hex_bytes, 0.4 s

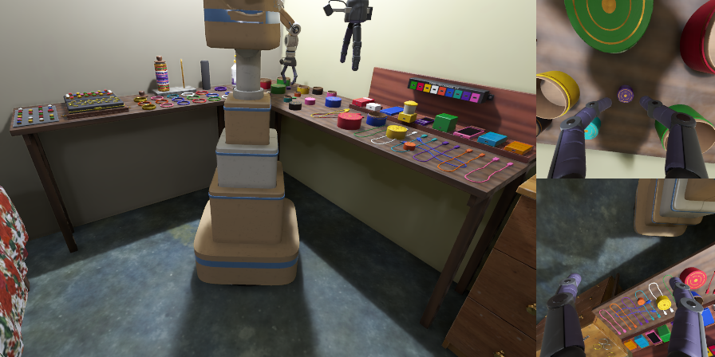R 229 107 877, 0 100 0, 0 0 100, 126, tips 0 -74 146, 0 74 147. L 139 363 1898, 0 100 0, -73 0 68, 41, tips 0 29 146, 0 -28 147. Base. Camera 1142, 1 49 87, 100 -3 0

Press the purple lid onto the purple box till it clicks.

8008008008008008000008008008008008008007F57F68D2800800800AD0800800800800800800800800800
